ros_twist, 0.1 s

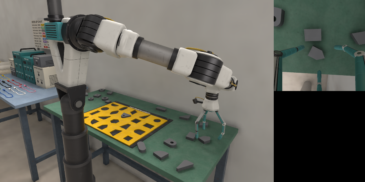R 538 -427 39, 0 0 -100, 94 -35 0, 115, tips 0 -64 200, 55 32 199, -55 32 199. Base. Camera -358 -816 572, 66 68 -31, 72 -69 0

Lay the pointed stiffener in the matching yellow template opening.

twist: {linear: {x: 0.000, y: 0.000, z: 0.000}, angular: {x: 0.00, y: 0.00, z: 0.00}}
gripper: {position: 0.115}
thumb: {thumb_x: 0.000, thumb_y: 0.000, thumb_z: 0.000}
index: {index_x: 0.000, index_y: 0.000, index_z: 0.000}
middle: {middle_x: 0.000, middle_y: 0.000, middle_z: 0.000}
cmd_vel: {linear: {x: 0.000, y: 0.000}, angular: {z: 0.00}}
